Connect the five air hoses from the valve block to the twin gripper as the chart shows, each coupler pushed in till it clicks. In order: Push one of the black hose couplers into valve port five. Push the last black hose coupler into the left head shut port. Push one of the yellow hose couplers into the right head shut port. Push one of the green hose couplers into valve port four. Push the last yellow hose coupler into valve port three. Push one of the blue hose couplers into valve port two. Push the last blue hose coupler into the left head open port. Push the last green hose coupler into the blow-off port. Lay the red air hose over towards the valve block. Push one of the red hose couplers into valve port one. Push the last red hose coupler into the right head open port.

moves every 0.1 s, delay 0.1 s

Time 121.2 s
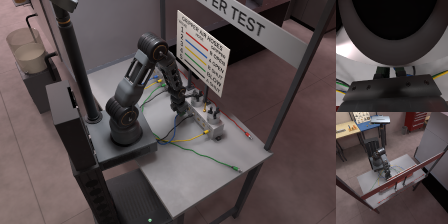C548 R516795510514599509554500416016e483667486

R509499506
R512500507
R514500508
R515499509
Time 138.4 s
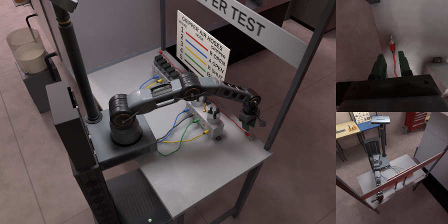C548 R603791481510599486419500441032e521709473

R497522501500504500500
R498526501
R500522501500502500500
R499517501
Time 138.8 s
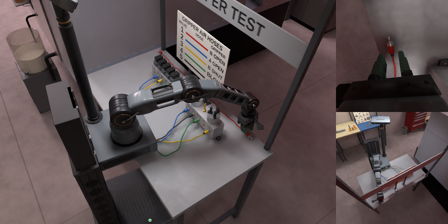C548 R602801481509599486417500445032e522715474

R500512501
R500507500
R500505499
R500503499
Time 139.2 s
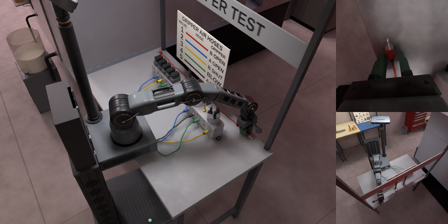C548 R602805481509599486416500445032e523718474

R500501500
R500501500500500500468
hold
hold
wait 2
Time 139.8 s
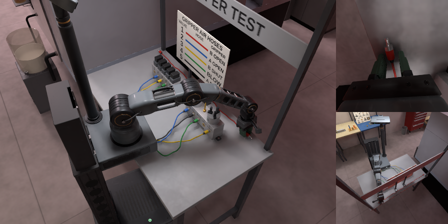C548 R601805481509599486417499445021e523718474

R501501501500500499500
hold
hold
hold
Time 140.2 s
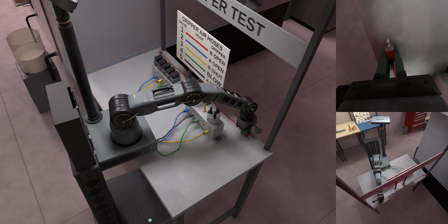C548 R602805481510598485417500445016e523718474

hold
R501488495
R501475489500499500500
R496469476500495500500
R488472465500491500500
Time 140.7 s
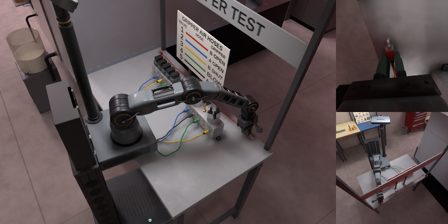C548 R602798478510598486418500443016e521710471

R483478457500488500500
R479484455500485500500
R475488457499483501500
R472488459499482501500
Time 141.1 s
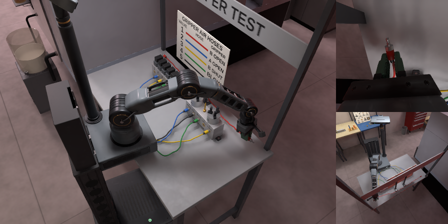C548 R594790459513598488431501428016e515693461

R471488464500482500500
R470488469500482500500
R469489474499481500500
R468490478499481501500
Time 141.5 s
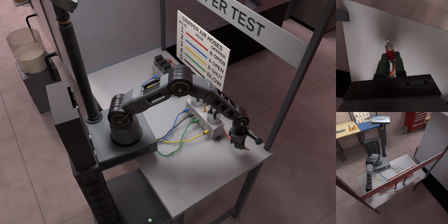C548 R579784443517598493457501410016e506680453

R467490481500481501500
R467490483500481501500
R467491483499481500500
R467491483499481500500
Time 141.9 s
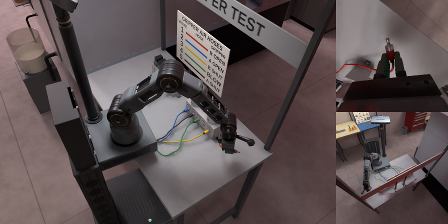C548 R564780435518598497484500401016e496671449

R468490484500481501500
R467490485500481501500
R467491488500481501500
R466491493500481500500
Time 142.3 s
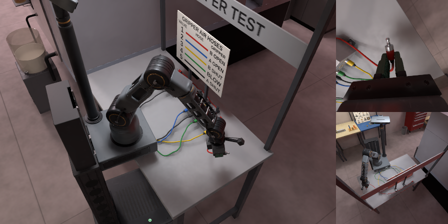C548 R550775429518598503513500401016e486664446

R466491503500481500500
R466492514499482501500
R471495530499485501500
R479498544500489500500
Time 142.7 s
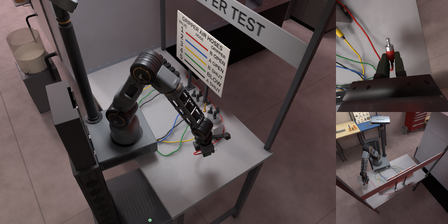C548 R537772433517598506536500407016e475659449

R485500551501492500500
R488501553501495501500
R490501553501496501500
R490501554501496500500
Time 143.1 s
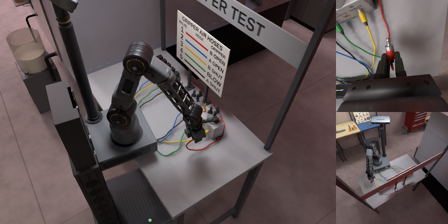C548 R529772457515598508546500411016e470656457

R489501554501496500500
R487500553500496500500
R485500553501497500500
R483500552501498500500
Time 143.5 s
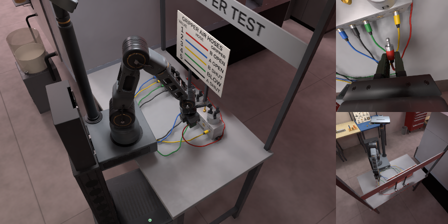C548 R524773480515598508552499414016e467655464

R481500551
R478500551501499501500
R476500550
R475500548
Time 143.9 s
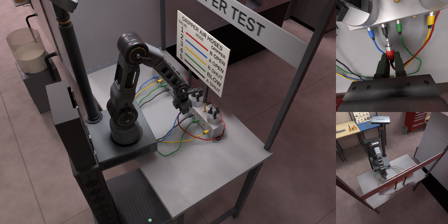C548 R515773499515598509553499415016e464656470

R474500548
R473500549
R472500548
R470500547
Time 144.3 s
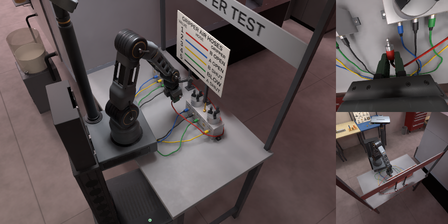C548 R503773522515598508553499415016e462657478

R466500545
R459497549
R495500504499500499500 B500500500
R512503479
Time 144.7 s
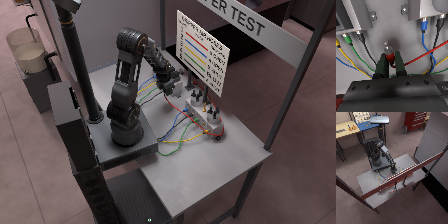C548 R493773536518598508556496417016e461658484

R515502483
hold
hold
hold
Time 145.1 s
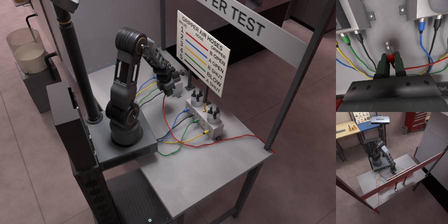C548 R498775529518598506556495417016e462658482

hold
hold
R499500501
R499500500
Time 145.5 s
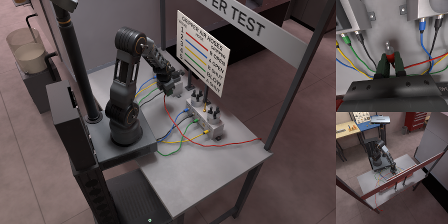C548 R498775528518598506556495417016e462658482

hold
hold
hold
hold
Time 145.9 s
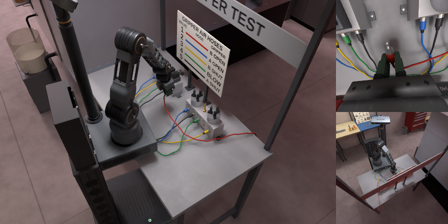C548 R498775528518598506556495417016e462658482

hold
hold
hold
hold
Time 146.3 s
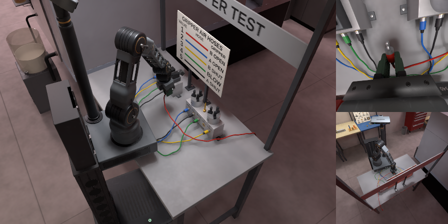C548 R498775528518598506556495417016e462658482

hold
hold
hold
hold
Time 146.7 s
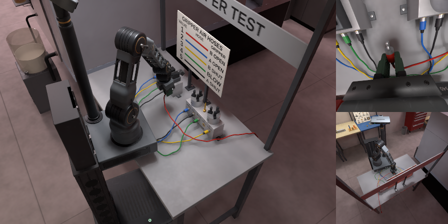C548 R498775528518598506556495417016e462658482

hold
hold
hold
hold
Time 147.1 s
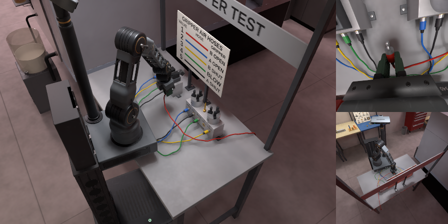C548 R498775528518598506556495417016e462658482

hold
hold
hold
hold
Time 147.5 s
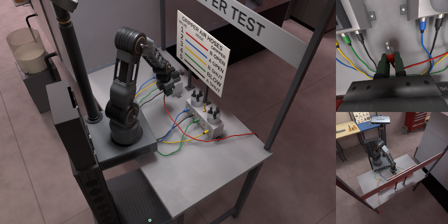C548 R498775528518598506556495417016e462658482

hold
hold
hold
hold
